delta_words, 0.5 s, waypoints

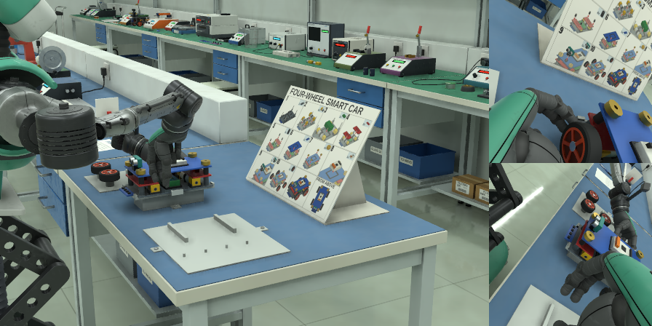R -188 444 1468, 0 100 0, -45 0 89, 29, tips 15 25 124, 24 69 125, 6 68 125, -10 40 66, -21 39 60. L -191 526 1821, 39 32 -86, -87 -17 -46, 51, tips 15 -12 124, 24 -79 125, 7 -78 125, -10 -43 56, -22 -42 51. Base. Camera 583, 0 27 96, 100 1 0

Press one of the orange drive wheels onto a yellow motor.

R right 0t500500500i500500500m500500500r500500500l501500499 L right 1 near 3 close 15t502472495i498515497m499512498r500501500l500500500 B500500500
